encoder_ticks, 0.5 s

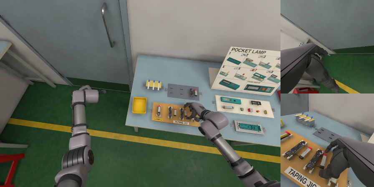R joints -29 31 111 22 -42 40, 350 -380 843, 6 31 -95, 94 -33 -4, 40, tips 14 8 124, 24 83 125, 5 43 70, -11 41 62, -27 38 56. L joints 33 -1 52 150 50 -150, 663 219 833, 3 20 -98, -93 -34 -10, 96, tips 15 12 123, 26 -105 124, 5 -106 125, -16 -106 122, -40 -102 103. Torso joints 554. Base. Camera 218 -18 1644, 40 -12 -91, -29 -96 0
1721,2405,3312,2295,1573,2500,40,14,8,124,24,83,125,5,43,70,-11,41,62,-27,38,56,2423,2036,2641,3756,2618,337,96,15,12,123,26,-105,124,5,-106,125,-16,-106,122,-40,-102,103,554,0,0,2048

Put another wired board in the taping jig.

1701,2443,3357,2290,1554,2549,39,15,9,124,24,84,125,5,43,74,-11,40,66,-27,38,58,2423,2036,2641,3756,2618,337,96,15,12,123,26,-105,124,5,-106,125,-16,-106,122,-40,-102,103,554,0,0,2048
